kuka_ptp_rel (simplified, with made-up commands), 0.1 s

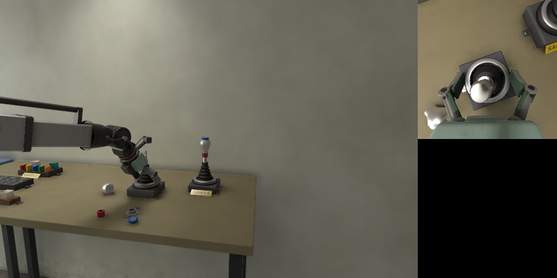R joints 11 80 135 135 2 -43 -4, 891 -161 48, 60 -9 -80, -15 -99 0, 88. Torso joints 656. Camera 108 -690 368, 92 34 -18, 35 -94 1

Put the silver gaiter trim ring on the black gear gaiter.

GRIP(96.0)
